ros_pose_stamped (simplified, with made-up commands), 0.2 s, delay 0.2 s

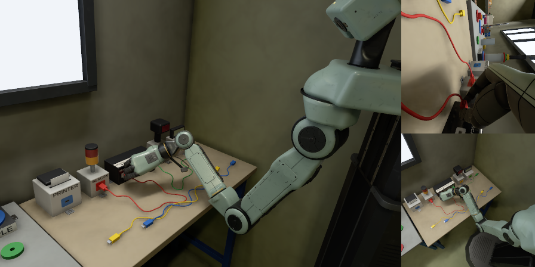R 678 -166 50, 69 -25 -68, 40 91 8, 4, tips 18 38 148, 22 69 150, 8 54 75, -14 52 67. Base. Camera 283 722 666, 14 -91 -40, -98 -19 10
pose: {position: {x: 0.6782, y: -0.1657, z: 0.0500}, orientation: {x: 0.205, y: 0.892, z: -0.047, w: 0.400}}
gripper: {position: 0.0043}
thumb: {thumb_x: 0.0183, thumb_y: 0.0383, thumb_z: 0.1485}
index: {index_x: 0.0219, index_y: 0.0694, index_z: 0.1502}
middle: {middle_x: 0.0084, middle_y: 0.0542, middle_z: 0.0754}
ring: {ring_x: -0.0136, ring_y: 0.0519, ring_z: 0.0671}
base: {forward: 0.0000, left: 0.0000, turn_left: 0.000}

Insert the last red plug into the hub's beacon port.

pose: {position: {x: 0.6733, y: -0.1638, z: 0.0499}, orientation: {x: 0.205, y: 0.892, z: -0.048, w: 0.400}}
gripper: {position: 0.0000}
thumb: {thumb_x: 0.0193, thumb_y: 0.0474, thumb_z: 0.1465}
index: {index_x: 0.0227, index_y: 0.0609, index_z: 0.1473}
middle: {middle_x: 0.0084, middle_y: 0.0542, middle_z: 0.0753}
ring: {ring_x: -0.0135, ring_y: 0.0520, ring_z: 0.0670}
